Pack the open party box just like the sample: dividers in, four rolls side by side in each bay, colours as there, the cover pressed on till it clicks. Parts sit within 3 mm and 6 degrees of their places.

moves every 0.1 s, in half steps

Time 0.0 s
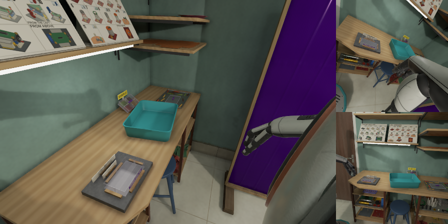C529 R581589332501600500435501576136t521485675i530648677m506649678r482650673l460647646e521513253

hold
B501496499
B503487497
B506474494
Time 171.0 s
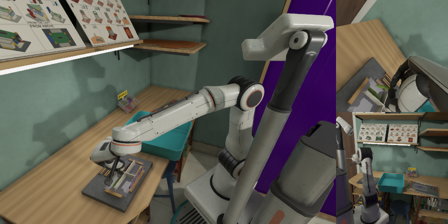C529 R446639369511595529406501534000t524554654i526579657m509562594r486560584l469557576e567551377

R503500505471502515500i500496498r500500499
R502514500482502511500t500504498m500501499l501501499
R500528498i501495497m500501497r500501497l500501498
R499534496i501496498m500501496r500501497l500501498
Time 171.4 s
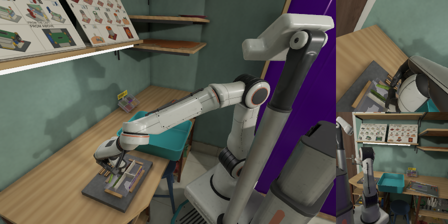C529 R446642369504599515406499535000t524554654i526579657m509563593r486560582l469558575e571550380

R500528498t500503499i500497499m500500499r500500499
R502516498m500499501r500500501l501500501
R502508500t500502499i500498499
Rt500501499i500499499m500501500r500500499l500500501
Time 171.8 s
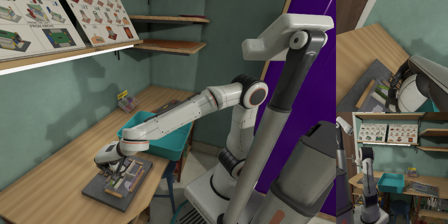C529 R445647368504599515406499535000t524554654i526579658m509563592r486560582l469558575e570550379

Rt500499500i500501500m500501499l500500499
Rt500498500r500500499l500500499
Rt500497500i500502500
R502500500t500496500i499505499m500498505r500500504l501498503
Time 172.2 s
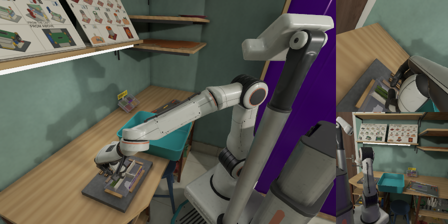C529 R445647368504599515406499535000t524552654i526580657m509564591r486560581l469558574e570550379

Rm500498506r500499505l501497505
Rm500500504l501498508
Rm500498506r500499503
Rt501500500i500499500m500498506r500500503l500501504
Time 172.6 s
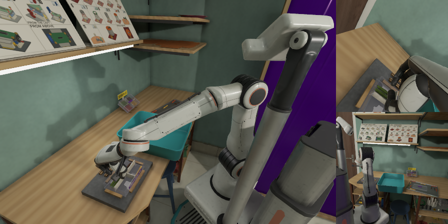C529 R445647368504599515406499535002t524549654i525585657m509561598r486559587l469555582e570550379

Ri500499500r500500503l501500503
Rm500501503r500500503
Rr500500503
R502496502m499501502
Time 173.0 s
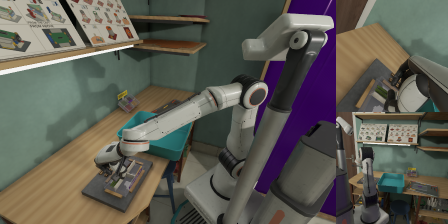C529 R445647368504599515406499535001t525550654i525584657m509560603r486559591l470555585e570550379

R503486505m499501502r500499502
R506474511500502500500
R513464529498506500500r500499502
R519460547498510502500m500501501
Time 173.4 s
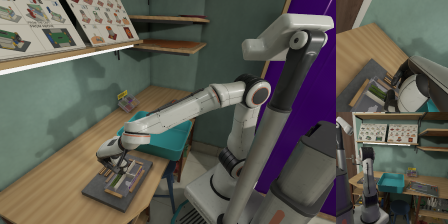C529 R447641373505599514408499538002t525550654i525585657m509561605r486558593l470555585e572550380

R527462569496514501500
R535466589495520503500
R543474604495524503500
R549478614495528503500
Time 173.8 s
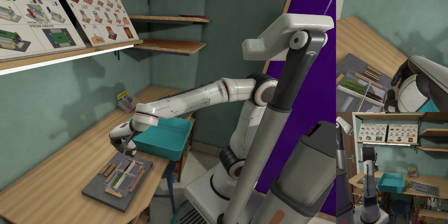C529 R455635393504599509415498552002t525550654i525585657m509561605r486557594l470555585e583549383

R550480620495530505500
R550484618495530505500
R550486618495532505500
R550488620497534505500i501500500
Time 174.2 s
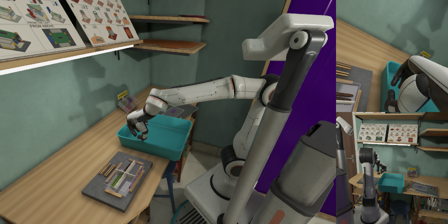C529 R466632418500600502429498571002t525550654i525585657m509561605r486557594l470555585e593550382

R552490620497534505500
R553494623497536505500i500499500
R552494620499536506500
R552498618499536506500
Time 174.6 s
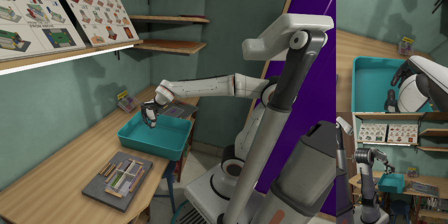C529 R477630444495600498450499587002t525550654i526584657m509562605r486557594l470555585e595550378

R553500623500536508500
R551502622500536508500
R550504618500538508500
R552508620502538509500
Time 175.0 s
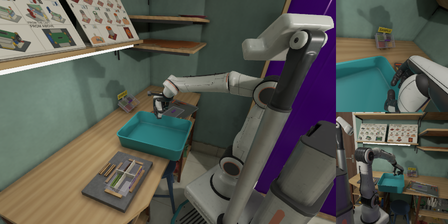C529 R488631470487599498476499597002t525550654i526584657m509562605r486557594l470555585e590550378

R552510618502536509500
R552512618502538509500
R552514618504538509500
R552516618505536507500
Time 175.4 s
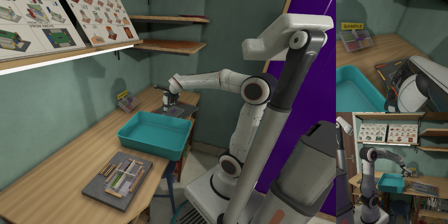C529 R499634496480598501503499600002t525550654i526584657m509562605r486557594l470555585e582549384

R550518616505536507500
R551522614507536507500
R550524616507536507500
R549524614507534507500
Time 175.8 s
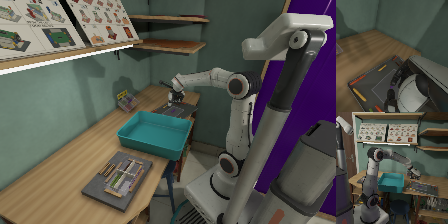C529 R510639522475596509529499596002t525550654i526584657m509562605r486557594l470555585e574550396

R547528613507532507500
R547528611509532508500
R547530611509530506500
R547532611509530506500
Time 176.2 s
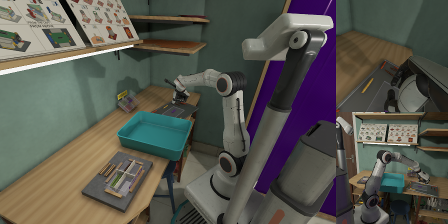C529 R521645547473595517549498587002t525550654i526584657m509562605r486557594l470555585e568555413

R543532602507526505500
R537530591507522504500
R530530573508518502500
R522528555506514501500
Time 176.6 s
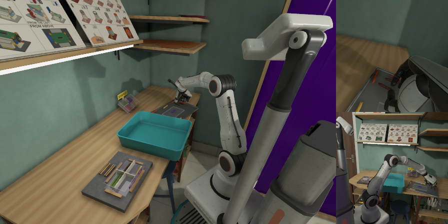C529 R528652565473593524562498579002t525550654i526584657m509562605r486557594l470555585e565563428

R515524536506510501500
R508522522504506501500
R502512509
hold
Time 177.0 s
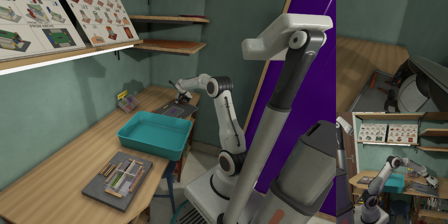C529 R530656570473593526564497576002t525550654i526584657m509562605r486557594l470555585e564567433

hold
hold
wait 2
R498500498
hold
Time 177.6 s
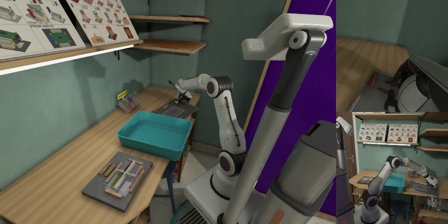C529 R530656570473593526564497576002t525550654i526584657m509562605r486557594l470555585e564567432

hold
hold
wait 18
R504504491502504500500
R507512485502508500500
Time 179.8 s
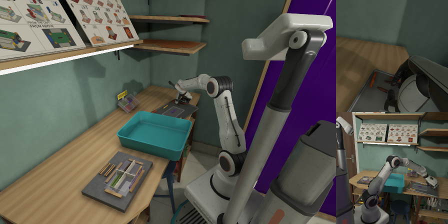C529 R530657569474592528566496575002t525550654i526584657m509562605r486557594l470555585e564566432

R504518489500506500500
R503520496
R502518498
R502514498
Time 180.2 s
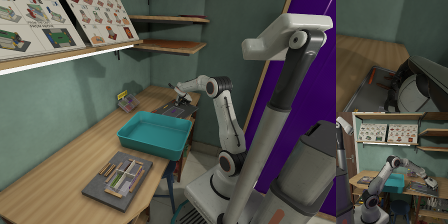C529 R531661568474593528567497574002t525550654i526584657m509562605r486557594l470555585e563567433

R500508498
R500506498
hold
hold
Rt500502501i500497500
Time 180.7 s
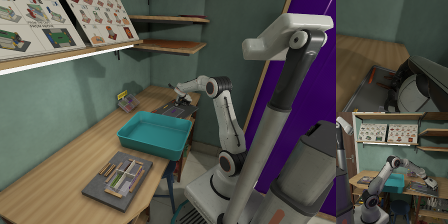C529 R531662568474592528567496574002t525550654i526584657m509562605r486557594l470555585e563567433

Rt500504500i500495500
Rt499505500i500495500
Rt499505500i500495500
Ri501495500
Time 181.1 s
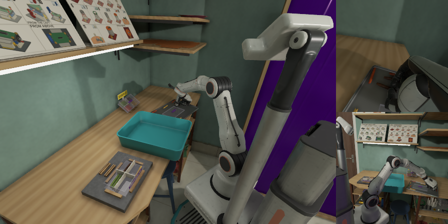C529 R531662568474592528567496574000t524554655i526579657m509562605r486557594l470555585e563567433

Rt500504500i501495500
Rt500501498i500498498r500500499
Rt500504497i500497497m500500497r500500497l500501497
Rt501506496i501495496m500499495r500500496l501500496
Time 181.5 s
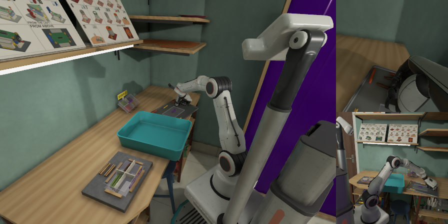C529 R530662568474592528567496574000t524553655i526578657m509562605r486557593l470556584e563567433

Rm500500495r500500496l501501496
Rm500500495r500500496l501501496
Rm500500496r499500496
Rm500500496r499501496l500501497
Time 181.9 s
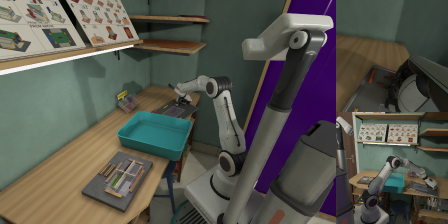C529 R531662568474592528567496574000t525553655i527578656m509562598r486557587l470557579e563567433

Rt500504498i500496498r500500498
Rt500501499i500499499m500500501r500500501l501500500
R502502498t500499500i500501500m500500503r500500502l501499502
R502492498t500499500i500502500r500500502
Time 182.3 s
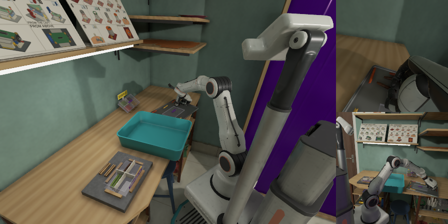C529 R531662568474592528567496574000t525553655i526578656m509561597r486557587l470557578e563567433

R500480498t500498500i500503500l500500501
R500468498t500496500i500504500m500500501r500500501l500500501
R500466498i499504500m500500503r500500503l500500502
R500478498m500500503l501499504
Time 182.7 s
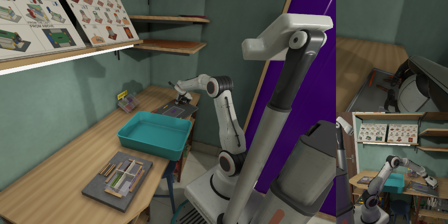C529 R531656568474592528567497574001t525550655i526583656m509561600r486557589l470557580e564566431

Rm500500503r500500503
Rm500500503r500500503l500500502
Rm500500503r500500503l500500502
R502500500m500501503
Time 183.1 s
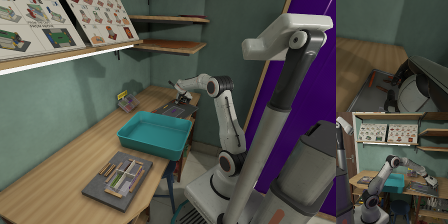C529 R531656568474593528567497574002t525549655i525584657m509561603r486557593l470556584e564566431

R502512500500502500500
R504526503500504500500
R502528500
R502520498
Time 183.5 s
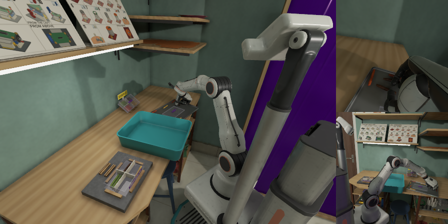C529 R531661569475593528569497573003t525549655i525584657m509562605r486557594l470556584e563567433

R500512498
R500508498
R500506498
Rt499501500
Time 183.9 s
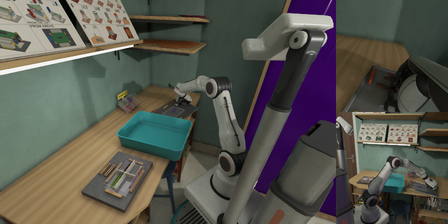C529 R531662569475592529569496573003t525549655i526584656m509562605r486557594l470556584e563567433

Rt499503500i500498501
Rt499505500i500496501
Rt500505500
Rt500504500i501495500
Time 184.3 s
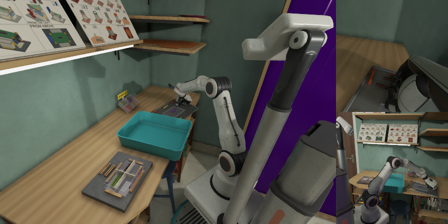C529 R531662569475592529569496573000t525553655i526582657m509562605r486557594l470556584e563567433

Rt500504500i501494500
Rt500504500i501494500
Rt500500499i500499499
Rt500502497i500497497m500500499r500500499l500500499
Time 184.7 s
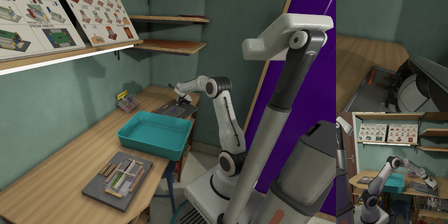C529 R531662569475592529569496573000t525554655i526578657m509562605r486557594l470556584e563567433

Rt500505496i500495496m500499495r500500496l500500496
Rt501506497i501494497l501501496
Rm500500495r500500496l501501496
Rt501505498i501496498m500500497
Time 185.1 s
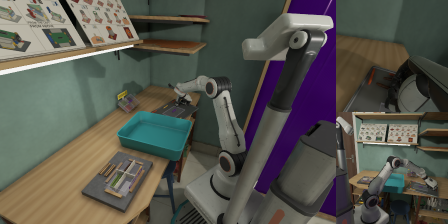C529 R531662569475592529568496573000t525553655i526578656m509562599r486557589l470557580e563567433

Rt500502499i500499499m500500501r500500501l500499501
R500502498t500499500i500501500m500500503
R500492498t499498500i499502500r500500502
R500482498t499497500i499502500l500500501
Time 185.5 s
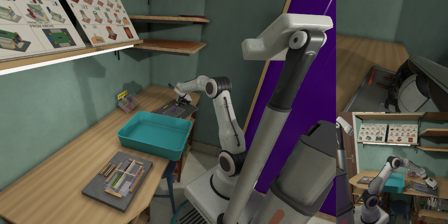C529 R531661569475593528569497573000t525552655i526580656m509562601r487557590l470556581e563567433

R500470498t499496500i499504500m500500501r500500501l500500501
R500466498t500498500m500500502r500500502l500500502
R500476498t500499500m499500503r499500502l500500502
Ri500501500r499500502
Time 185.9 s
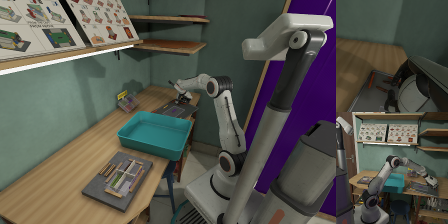C529 R531656568475593528569497573002t524549655i525583656m509562604r486557592l469556583e563566432

Ri500501500l501500501
Rm500500501r500500501l501500501
R502498498498504498500
R498498500496516489500
R494496501494528478500
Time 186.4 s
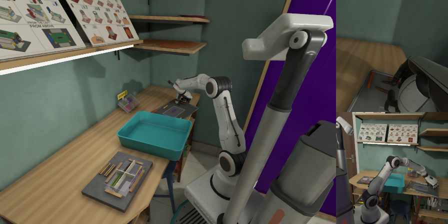C529 R531656569479594528572495569002t524549655i526584657m509562605r486557594l470556584e561568433

R492496500491532474500
R494498501489534475500
R494500501486532477500
R494500501486530479500
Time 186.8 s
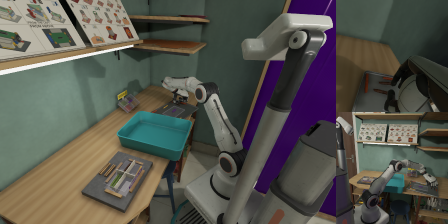C529 R531655569502597522585486550002t524549655i526584657m509562605r486557594l470556584e551580443

R494500501491522486500
R496502499495510493500
hold
hold
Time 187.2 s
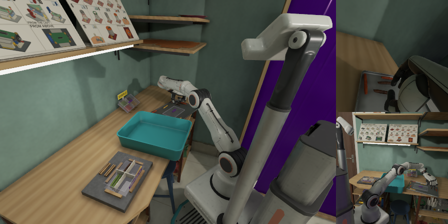C529 R531656569511598517589483542002t524549655i526584657m509562605r486557594l470556584e546590448

hold
R490508508
R480516517
R483522513500502500500
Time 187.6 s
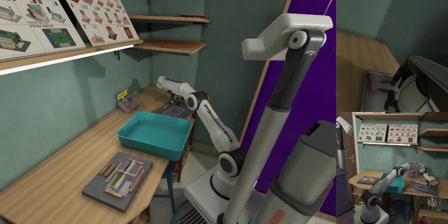C529 R528658571511598517589483542002t524549655i526584657m509562605r486557594l470556584e544595451

R495518503
R502518498
R500516498
R496512497
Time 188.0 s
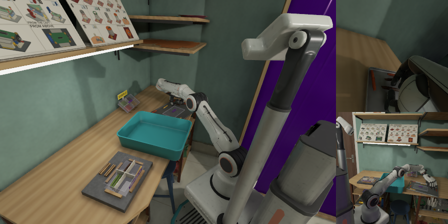C529 R528662571511598517589483541001t524550654i526584657m509562605r486557594l470556584e544597452

R491504494
R485502491
R482500488t501497502
R489494492
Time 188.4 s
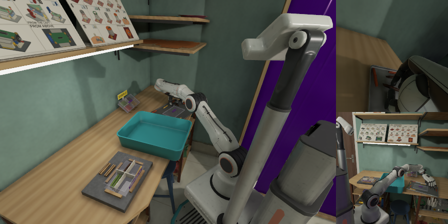C529 R525662570511598517589483541001t525551654i526584657m509562605r486557594l470556584e542597451

R502486498500498500500t500497502
R511482498503490507500
R513484494507480516500t499500500
R514486491508476520500t500501499
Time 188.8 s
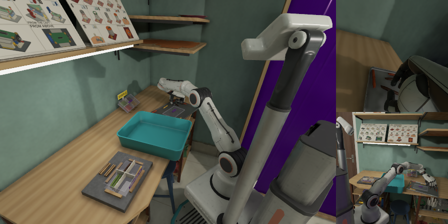C529 R526659570503598521586487550003t524549655i526584657m509562605r486557594l470556584e547588447

R513488488508474522500
R512486490508474522500
R512486490508474522500
R514488491508474522500
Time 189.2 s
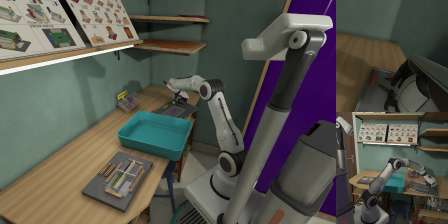C529 R527657568483595525575496566002t525549655i526584657m509562605r486557594l470556584e557572437

R514488491508476520500
R509490494507484516500
hold
hold
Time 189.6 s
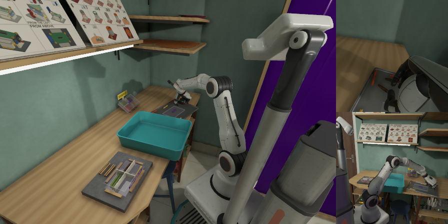C529 R528656567472593526569500573002t525549655i526584657m509562605r486557594l470556584e563566432

R501500496498510502500
R503504496495518503500
R501508496495522503500
R501508496495520503500
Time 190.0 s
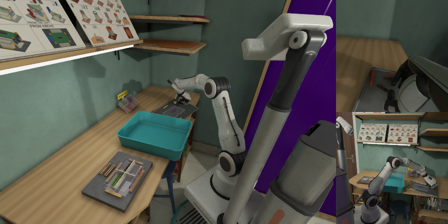C529 R529657567474593527577504563002t525549655i526584657m509562605r486557594l470556584e561568433

R500512498498512502500
R502516498
R500518498
R500514498
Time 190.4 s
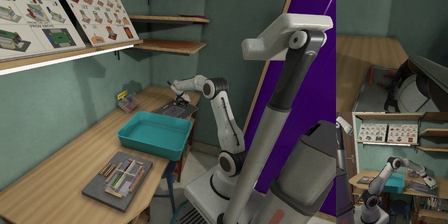C529 R529661567474593527579504561002t525549655i526584657m509562605r486557594l470556584e560569435

R500512498
R502510498
hold
Rt499499501
hold
